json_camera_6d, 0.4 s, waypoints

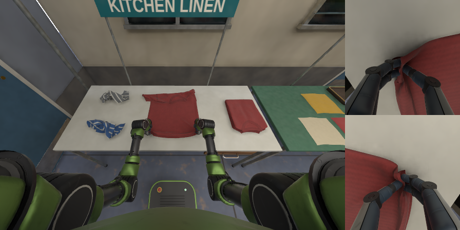R 208 135 967, 4 56 83, 34 77 -54, 0, tips 0 -8 145, 12 5 147, -12 6 145. L -196 138 964, -3 56 83, 34 -77 54, 0, tips 0 7 145, 12 -9 147, -12 -10 145. Base. Head 0 55. Camera 1672, 0 -57 -82
{"right": {"position": [0.208, 0.135, 0.967], "rotation": [0.939, -0.302, 0.163, 0.341, 0.772, -0.537], "gripper": 0.000, "thumb": [0.000, -0.008, 0.145], "index": [0.012, 0.005, 0.147], "middle": [-0.012, 0.006, 0.145]}, "left": {"position": [-0.196, 0.138, 0.964], "rotation": [-0.939, -0.299, 0.169, 0.342, -0.771, 0.537], "gripper": 0.000, "thumb": [0.000, 0.007, 0.145], "index": [0.012, -0.009, 0.147], "middle": [-0.012, -0.010, 0.145]}, "base": [0.000, 0.000, 0.000], "head": [0.000, 0.960]}

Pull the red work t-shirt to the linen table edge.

{"right": {"position": [0.204, 0.011, 0.896], "rotation": [0.917, -0.361, 0.167, 0.397, 0.805, -0.441], "gripper": 0.000, "thumb": [0.000, 0.023, 0.124], "index": [0.012, -0.022, 0.131], "middle": [-0.012, -0.015, 0.133]}, "left": {"position": [-0.193, 0.011, 0.896], "rotation": [-0.918, -0.361, 0.166, 0.397, -0.804, 0.443], "gripper": 0.000, "thumb": [0.000, -0.024, 0.124], "index": [0.012, 0.019, 0.132], "middle": [-0.012, 0.010, 0.135]}, "base": [0.000, 0.000, 0.000], "head": [-0.001, 0.957]}
